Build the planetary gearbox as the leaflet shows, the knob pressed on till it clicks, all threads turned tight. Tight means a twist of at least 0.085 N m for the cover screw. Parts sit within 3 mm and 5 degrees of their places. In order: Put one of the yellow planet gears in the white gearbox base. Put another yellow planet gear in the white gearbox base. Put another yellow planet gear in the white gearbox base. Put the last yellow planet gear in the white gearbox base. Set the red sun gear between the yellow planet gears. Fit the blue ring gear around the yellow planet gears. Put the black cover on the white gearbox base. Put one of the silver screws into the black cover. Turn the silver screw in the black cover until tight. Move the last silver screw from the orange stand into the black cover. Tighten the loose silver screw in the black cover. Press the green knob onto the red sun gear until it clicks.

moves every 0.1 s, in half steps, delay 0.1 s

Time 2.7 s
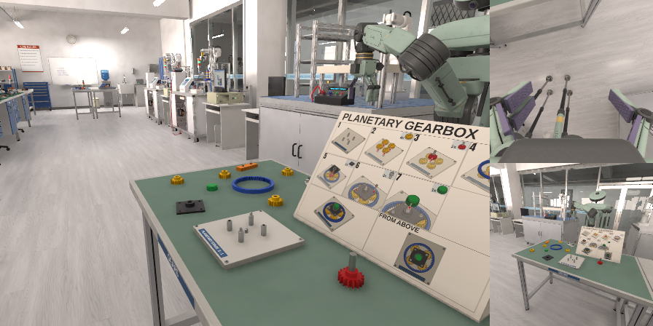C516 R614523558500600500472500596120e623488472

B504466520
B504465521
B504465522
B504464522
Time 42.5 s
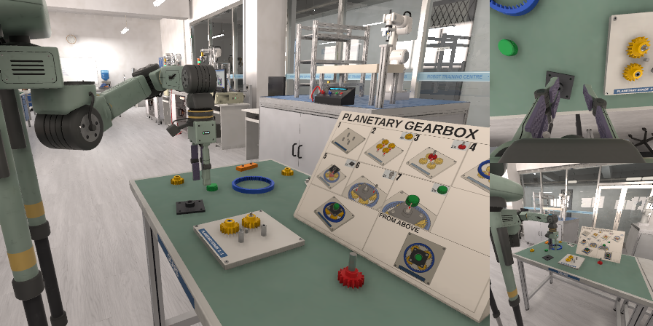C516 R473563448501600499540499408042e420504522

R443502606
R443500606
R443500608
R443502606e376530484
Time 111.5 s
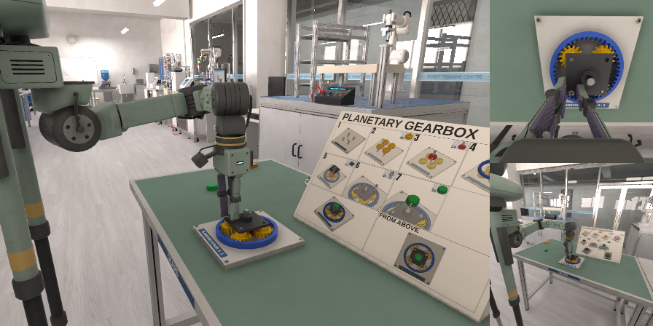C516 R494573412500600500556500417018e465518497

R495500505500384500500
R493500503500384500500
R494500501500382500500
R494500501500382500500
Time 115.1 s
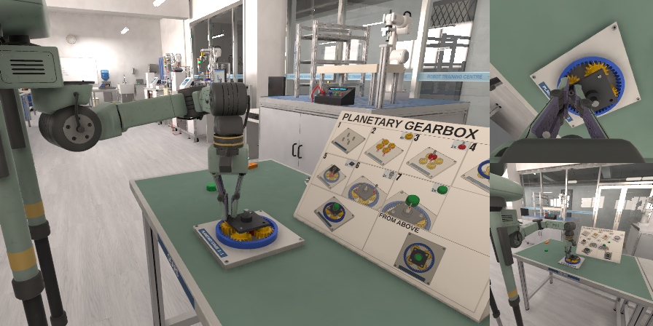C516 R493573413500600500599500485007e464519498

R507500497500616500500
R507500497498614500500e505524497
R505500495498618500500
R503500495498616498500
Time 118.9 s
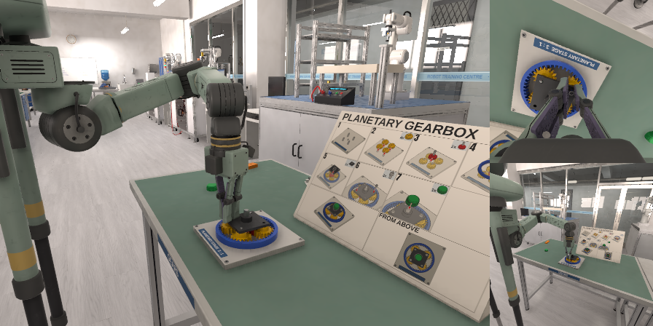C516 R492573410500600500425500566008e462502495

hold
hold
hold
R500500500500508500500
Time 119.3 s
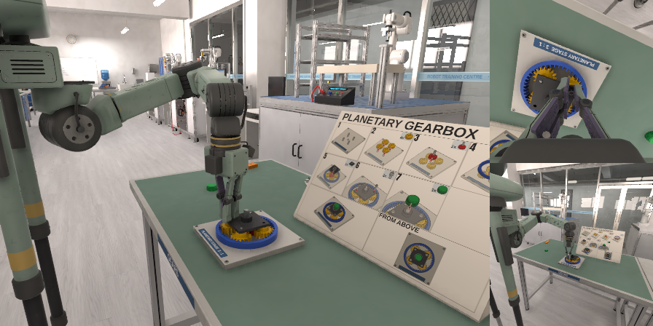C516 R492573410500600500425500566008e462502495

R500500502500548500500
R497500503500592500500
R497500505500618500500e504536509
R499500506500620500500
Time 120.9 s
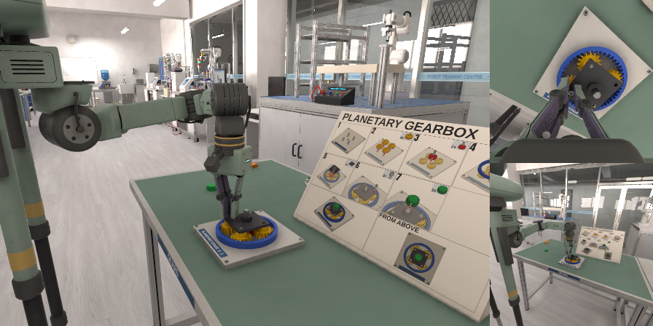C516 R494573413500600500584501445007e465522497

R503500495500622500500
R503500495500614500500
R501500496500574500500
R502500498500530498500
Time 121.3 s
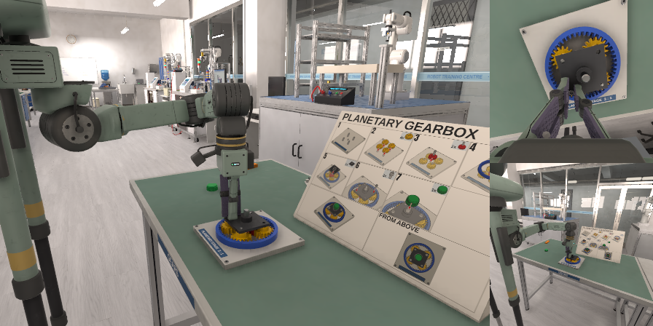C516 R495573412499600500515500401008e466525496

hold
hold
R502500500500500500512
hold
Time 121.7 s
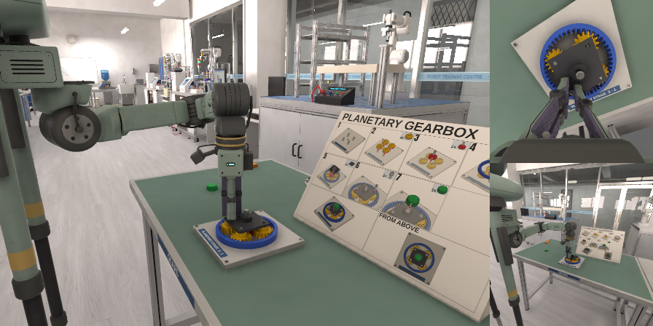C516 R494573412500600500502500400008e466526496

hold
hold
hold
hold
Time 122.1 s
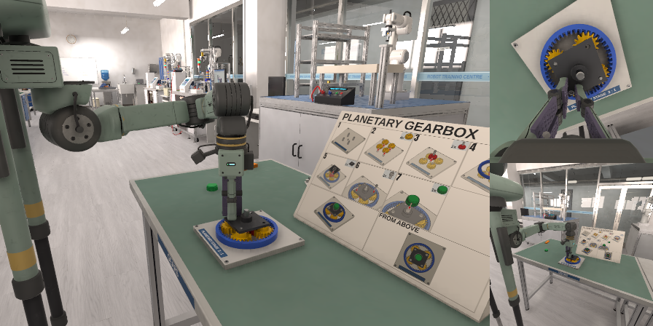C516 R495573412500600500502500400015e466526496

R500496500
R500480500e498476502
R501462506500498500500e490450506
R501452533500488500500e472450526
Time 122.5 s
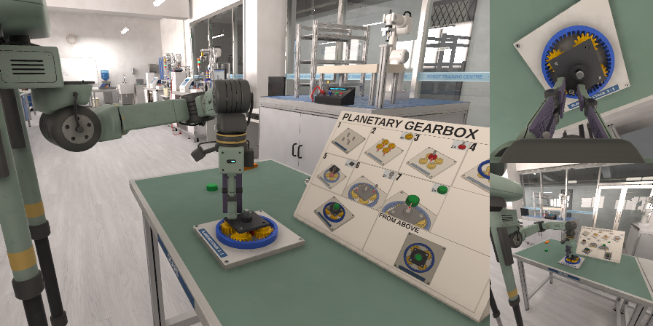C516 R495570412500600500502500400020e466524496

R504456564500476500500
R505476597500464500500
R508492619500452500504
R506500626500444500500
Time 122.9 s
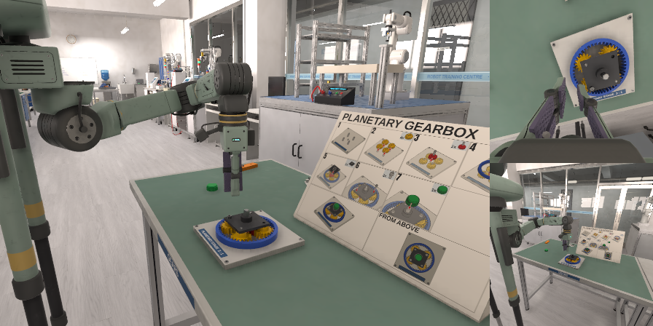C516 R496563428500600500522500403020e457516505

R507500625500440500500
R508500627500436500500
R508500627502434500500
R506500626502430500500
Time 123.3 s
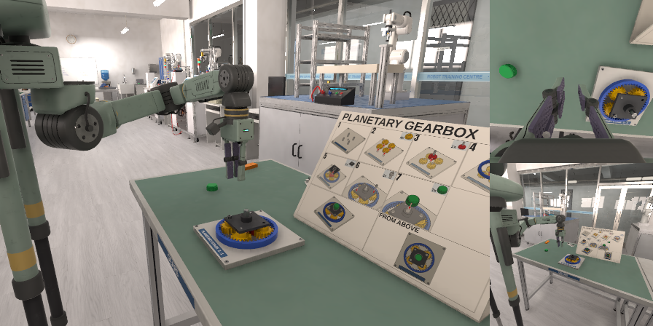C516 R497563454500600499563499422024e438517518

R507500625502428500500
R507500625502428500500
R507500625502428500500
R508500627500430500500
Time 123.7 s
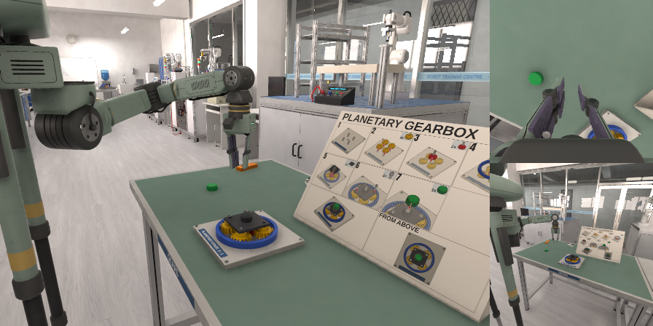C516 R499563481500600500594500465024e422517524

R508502629500430500500
R507502625502432500500
R509500625502434500500
R509500625502438500500
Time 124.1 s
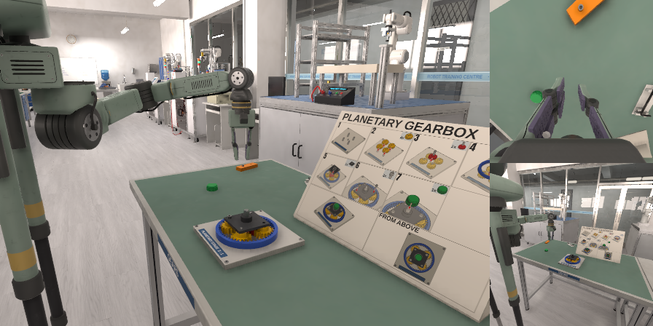C516 R500563509500600499599501516024e413516526

R508504621502444498500
R507518612502452498500
R506532594502460500500
R506542557502472500500
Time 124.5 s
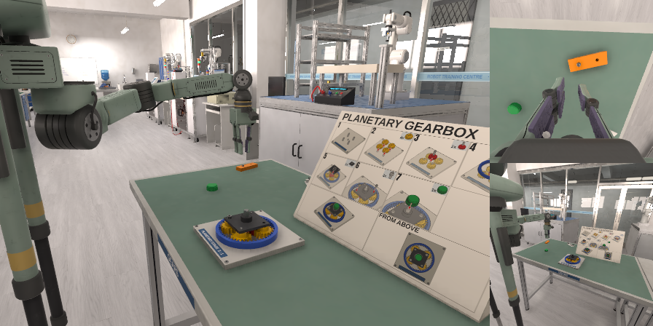C516 R501565533500600499585501552024e412516526

R503540523502482498500
R503526503
hold
hold
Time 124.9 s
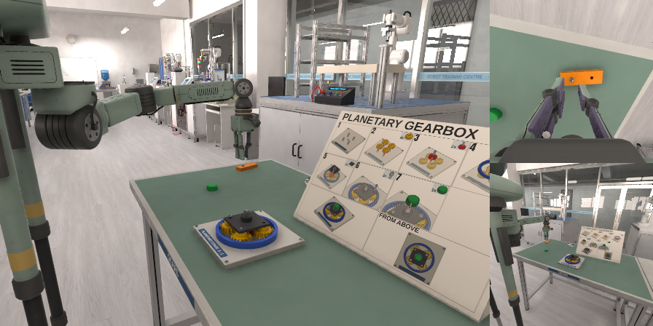C516 R502572539500600500578500562024e412519527

hold
R500518498500496500500
R500534498500492500500e502522502
R500540500500494500500e499528504
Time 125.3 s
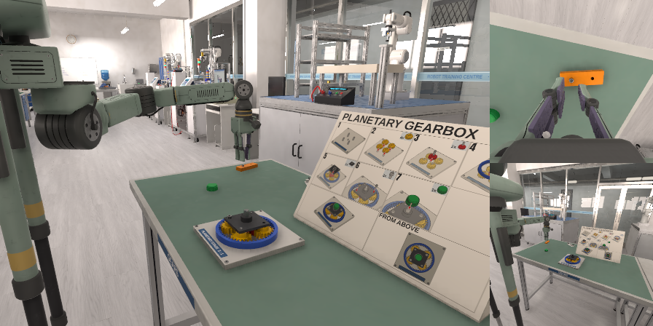C516 R502574539500600500577500564024e412520527

R502532500
R500520500
hold
hold
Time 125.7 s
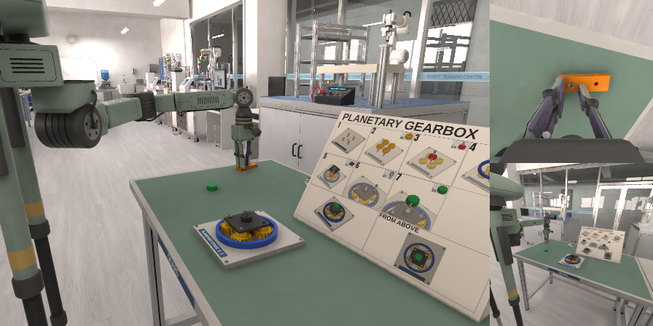C516 R502580538500600500576500565024e412524527

R500500500500500500476
hold
hold
hold
hold
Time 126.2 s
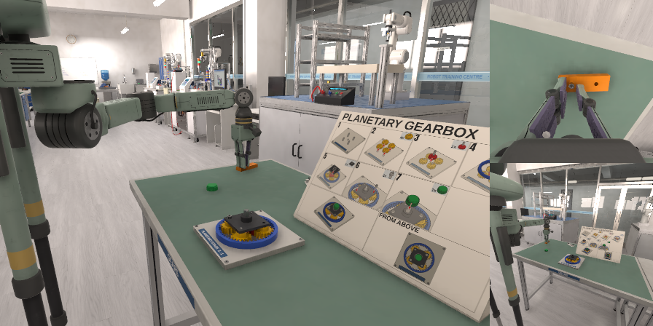C516 R502580538500600500576500565013e412524527

hold
hold
hold
hold
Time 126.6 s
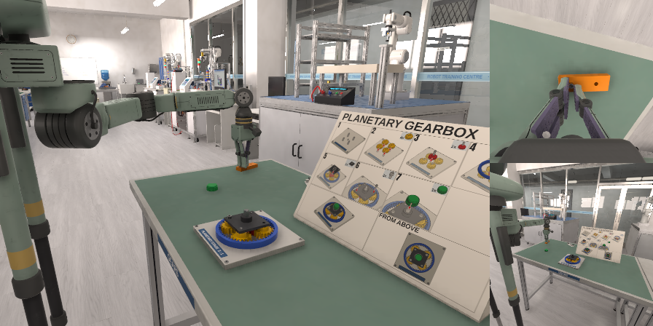C516 R502580538500600500576500565008e412524527

hold
R500480500
R500456500500498500500
R500436498500490500500
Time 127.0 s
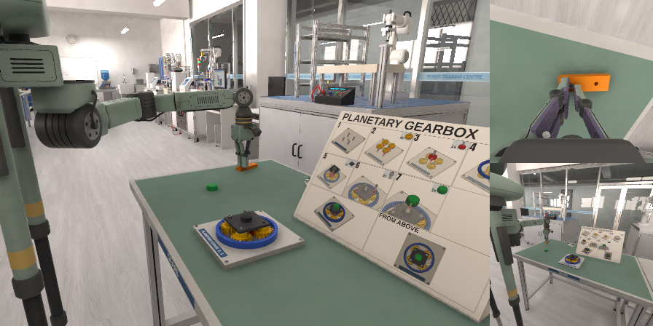C516 R502579538500600500576500565007e412524527

R500430490500480500500
R504434464500470502500
R507442434500460502500
R508466401500452500500
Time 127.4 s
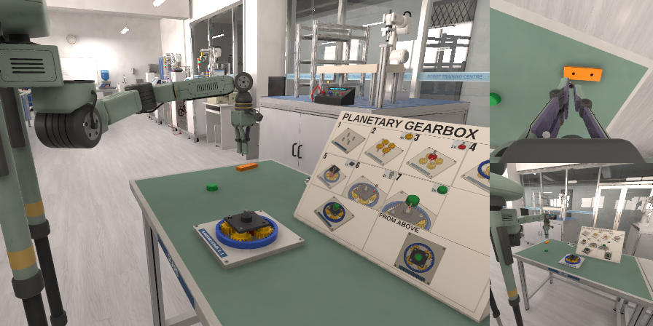C516 R502565535500600500566500575007e413516526

R508488381500444500500
R511500371498438500500
R510502373498434500500
R510500373498430500500
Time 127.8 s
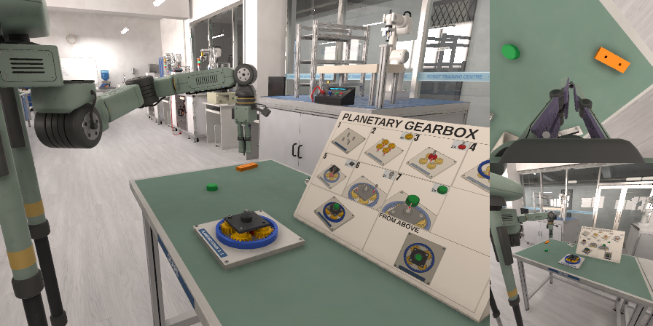C516 R504560512500600501532499595007e416511525

R511500371498428502500
R511500367498426502500
R511502371498426500500
R510500373498424500500
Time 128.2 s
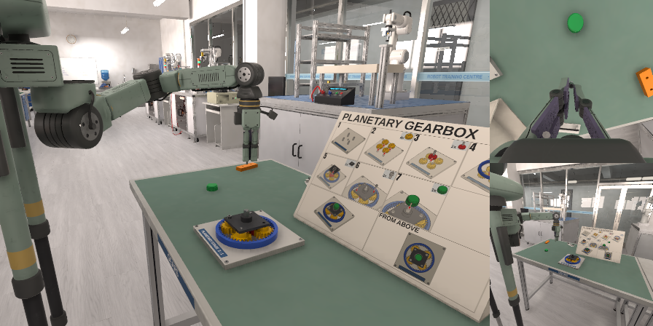C516 R506560484499600501480499598007e425506521

R509500371498424500500
R510500373498426500500
R510500373500428500500e576498456
R511500369500428500500e581506449
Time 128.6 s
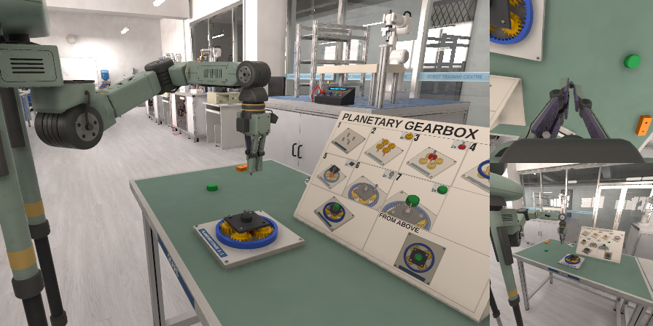C516 R508560457500600500432500574007e438499513

R510500373498432500500e577496439
R511498371498436500500e578502436
R510502375500440500500e577506429
R510514381500446500500e571500424
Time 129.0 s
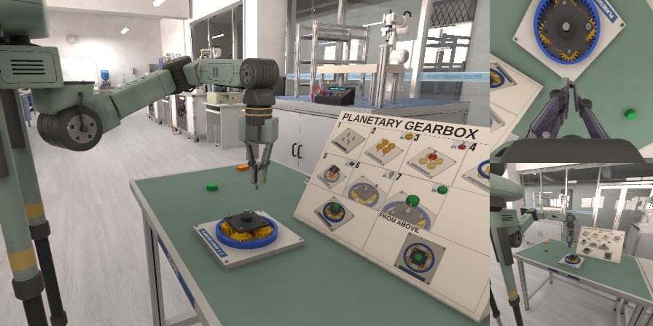C516 R510560430500600500405500532007e455499501

R509522397498456498500e555496430
R505530433498470498500
R502536472498482500500
R500526492498490500500
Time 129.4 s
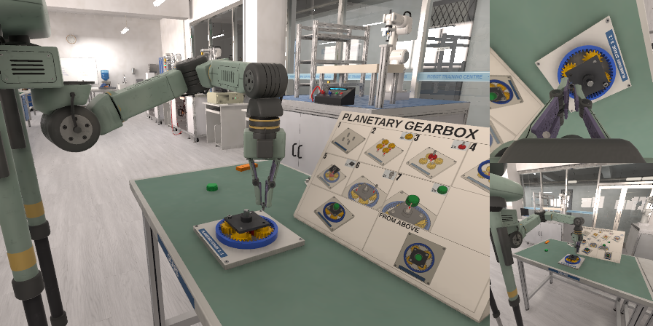C516 R512564408500600501400500501007e467499486

hold
hold
hold
R502500502
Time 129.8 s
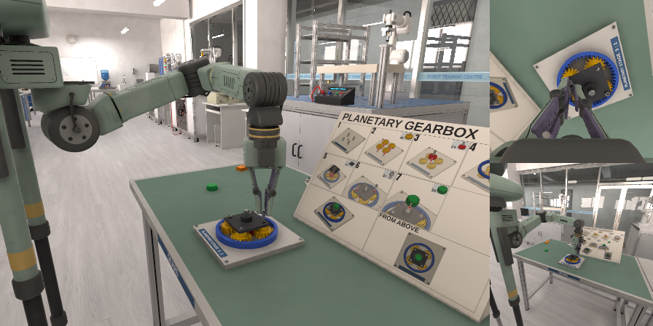C516 R512568407500600500400500497007e468500486

hold
R502500502
hold
hold
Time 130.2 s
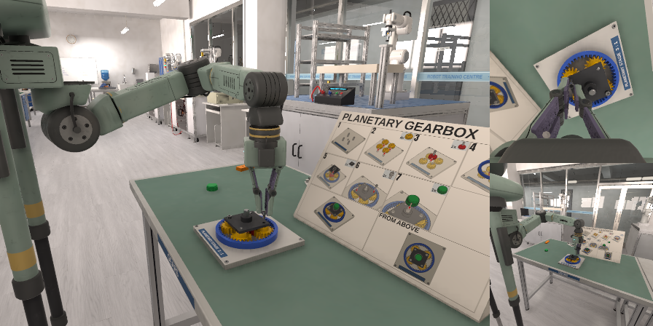C516 R512568408500600500400500497007e468500486

hold
R498502500500496500500
R498504502500492500500
R498510502
R500516500
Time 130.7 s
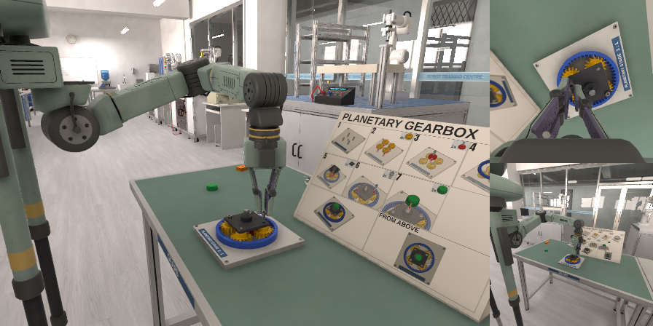C516 R512568408500600500400500494007e468500486

R500520498
R500518498
R500510500
hold
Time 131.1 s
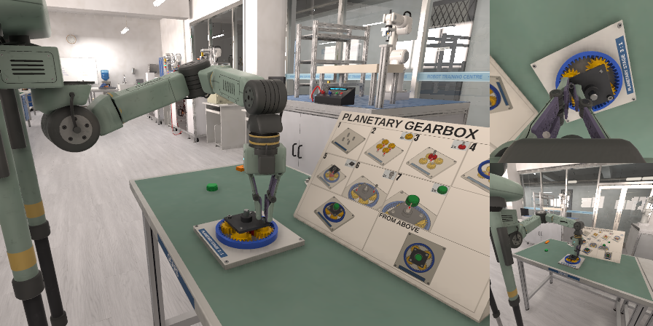C516 R512572408500600500400500493007e468501486

hold
R504502501500548500500
R506502499500596500500
R507502497500618500500
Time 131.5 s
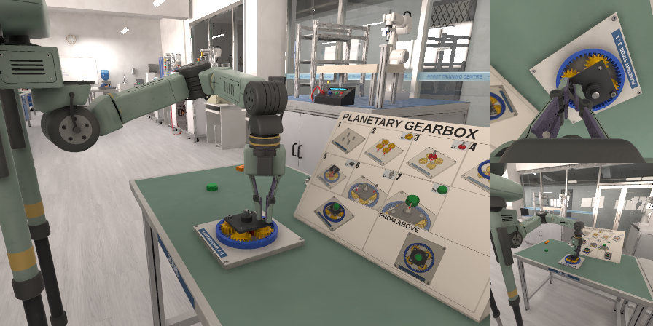C516 R513572408500600500401500516007e468502487

R507502497500620500500
R505502495500618500500
R503502495500620500500
R502502492500622500500e508530500
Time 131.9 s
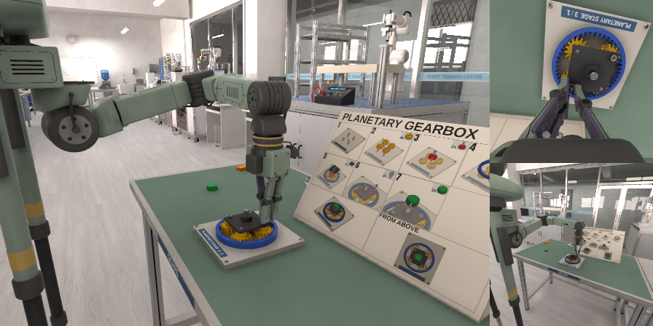C516 R514572407500600500449500586007e470508486

R500502492500618500500e509530498
R497502493500620500500
R497502493500622500500
R495502495500622500500
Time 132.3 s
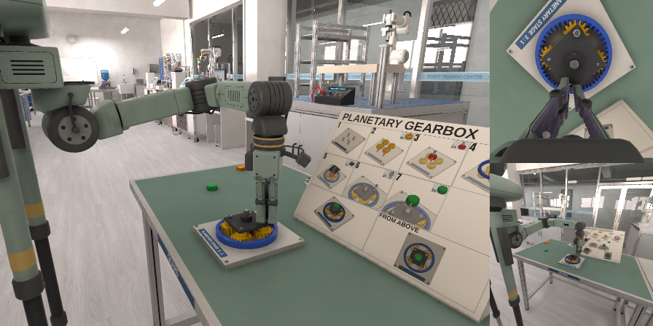C516 R514572405500600500531500595007e472513485

R493502494500622500500
R493502496500620500500
R492502498500620502500
R492502500500618502500
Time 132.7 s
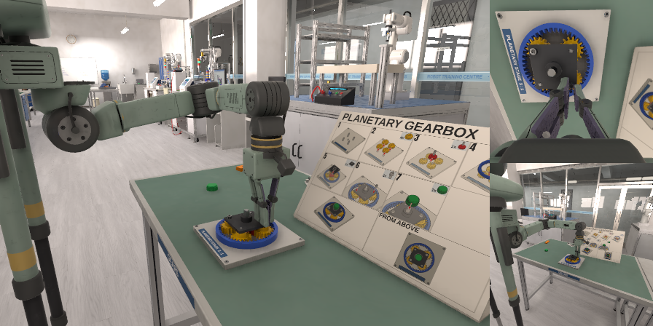C516 R513572404500600500593499537007e473516485

R491502502500622500500
R491502502500622500500
R493502505500612502510e502522502
R495502503500570502500
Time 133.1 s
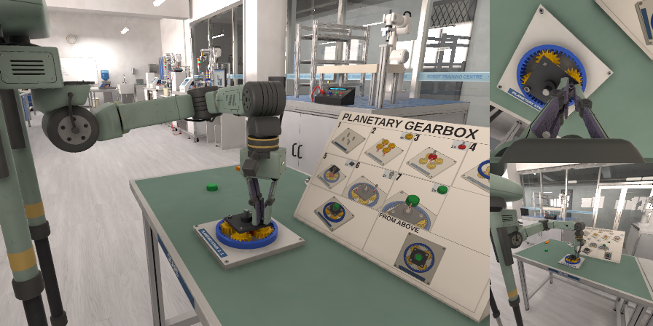C516 R511572404500600500588500452007e473519486

R498502502500526500500
hold
R500500500
hold
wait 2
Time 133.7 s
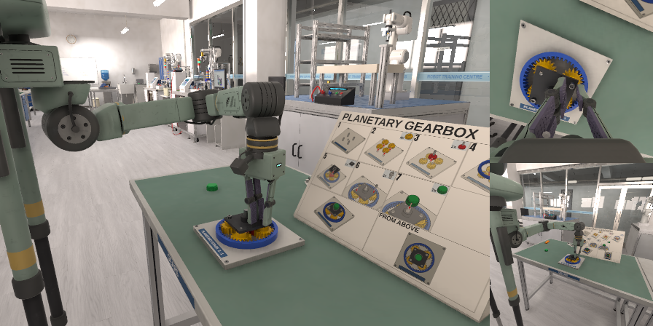C516 R511572404500600500576500435018e473521486

hold
hold
R498500498
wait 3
R504500501500456500500
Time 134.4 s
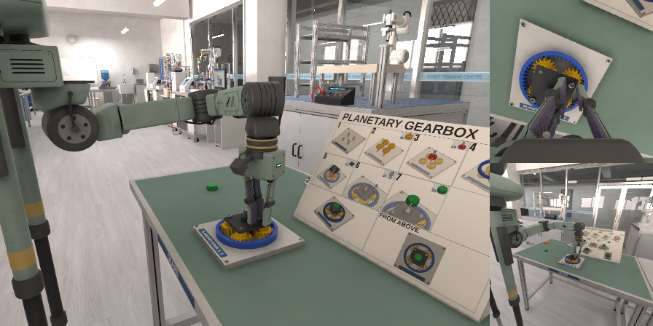C516 R511572404500600500576500435018e473521486

R508498500500410500500
R510498500500392500500
R508500500500390500500
R506500499500390500500
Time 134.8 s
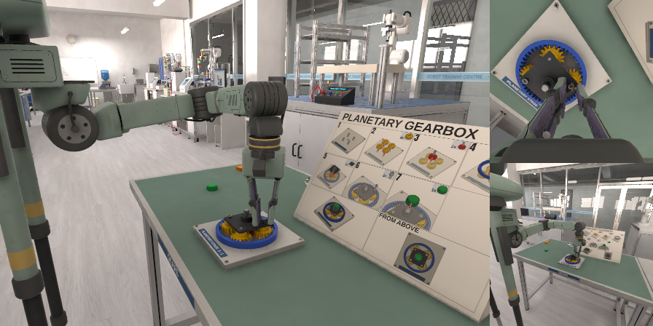C516 R512572404500600500600500491018e473519485

R506500501500392500500
R505498503500390500500
R505500505500392500500
R505500505500390500500e498492500
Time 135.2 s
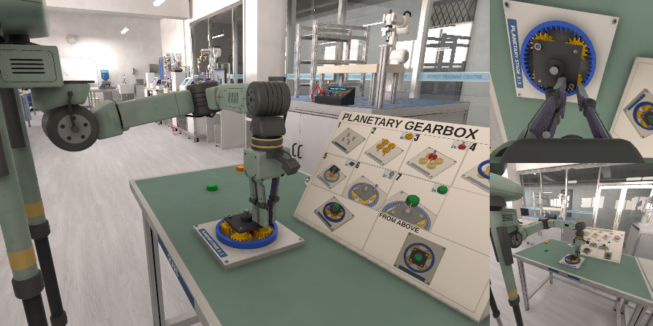C516 R513572404500600500576500565018e473515485

R503500505500390500500
R501498506500390500500
R501498506500388500500
R501500506500388500500
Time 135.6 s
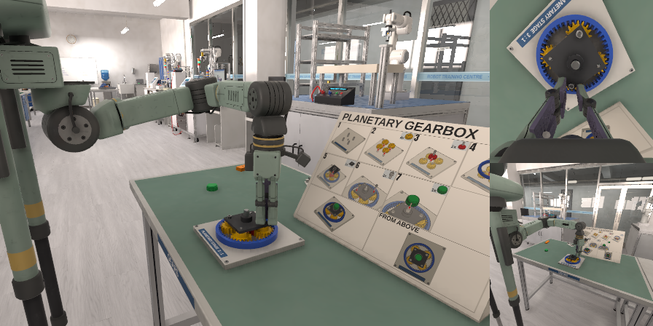C516 R514572406500600500505500600018e472513485

R499500506500392500500
R497498505500392500500
R495498505500396500482
R495500503500434500500
